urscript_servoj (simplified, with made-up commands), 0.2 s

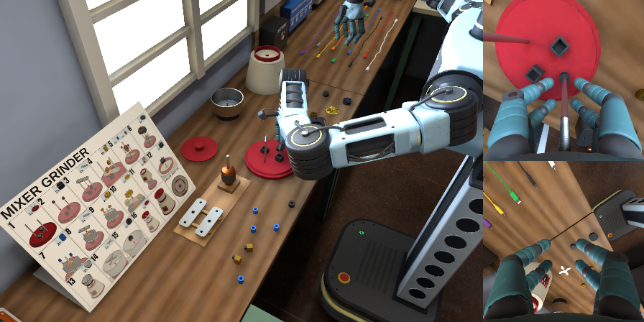R joints 69 75 -57 110 -91 103 68, 430 -355 201, 0 0 -100, -83 56 0, 36, tips 19 -26 131, 19 26 131, -19 26 131, -19 -26 131. L joints 70 37 -84 103 -107 88 11, 446 117 53, 0 1 -100, 58 -81 -1, 28, tips 19 22 131, 19 -22 131, -19 -20 131, -19 19 131. Torso joints 666. Base. Camera 148 926 815, 35 -62 -70, -87 -49 0
right: servoj([1.1958, 1.3028, -0.9970, 1.9164, -1.5912, 1.8000, 1.1829])
right: rq_move(174)
right: set_thumb([0.019, -0.026, 0.131])
right: set_index([0.019, 0.026, 0.131])
right: set_middle([-0.019, 0.026, 0.131])
right: set_ring([-0.019, -0.026, 0.131])
left: servoj([1.2152, 0.6503, -1.4599, 1.7940, -1.8716, 1.5356, 0.1856])
left: rq_move(191)
left: set_thumb([0.019, 0.022, 0.131])
left: set_index([0.019, -0.022, 0.131])
left: set_middle([-0.019, -0.020, 0.131])
left: set_ring([-0.019, 0.019, 0.131])
set_torso([0.666])
set_base([0.000, 0.000, 0.0000])

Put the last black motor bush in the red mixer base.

right: rq_move(173)
left: servoj([1.2170, 0.6534, -1.4568, 1.7977, -1.8692, 1.5354, 0.1852])
left: rq_move(195)
left: set_thumb([0.019, 0.021, 0.131])
left: set_index([0.019, -0.021, 0.131])
left: set_ring([-0.019, 0.020, 0.131])
set_base([0.000, 0.000, 0.0001])
